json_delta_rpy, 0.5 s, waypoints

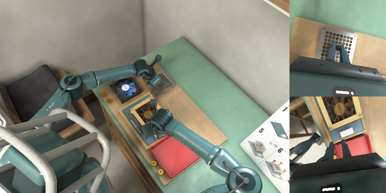R 408 -67 932, 15 23 -96, 83 -56 0, 24. L 697 65 849, 46 -21 -86, -42 -91 0, 15. Base. Camera 39 -272 1854, 45 30 -84, 51 -86 -3

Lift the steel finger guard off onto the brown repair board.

{"right": {"position": {"x": 49.8, "y": 20.9, "z": 1.5}, "rotation": {"roll": 7.5, "pitch": -5.3, "yaw": -54.0}}, "left": {"position": {"x": -0.9, "y": -0.4, "z": -18.2}, "rotation": {"roll": 0.1, "pitch": -0.1, "yaw": 0.0}, "grip": 0.00}, "base": {"forward": -0.1, "left": 0.0, "turn_left": 0.0}}
